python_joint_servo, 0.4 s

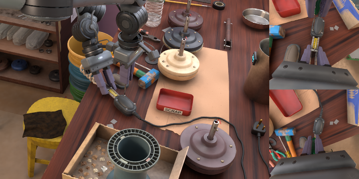R joints 92 -8 -110 66 -72 9 2, 493 78 108, 0 0 -100, -27 -96 0, 13. L joints 68 49 -116 118 -8 -41 -93, 431 103 21, 52 -38 -77, -58 -81 1, 25. Torso joints 486. Camera 642 -720 782, -11 74 -66, 97 23 9
right.servo_j([1.598, -0.146, -1.926, 1.160, -1.252, 0.165, 0.031])
right.gripper.move(0.013)
left.servo_j([1.188, 0.848, -2.028, 2.056, -0.133, -0.711, -1.616])
left.gripper.move(0.025)
torso.move(0.486)

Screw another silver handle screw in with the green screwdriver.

right.servo_j([1.580, -0.143, -1.926, 1.154, -1.248, 0.151, 0.909])
right.gripper.move(0.000)
left.servo_j([1.182, 0.842, -2.032, 2.047, -0.120, -0.710, -1.627])
left.gripper.move(0.000)
torso.move(0.490)
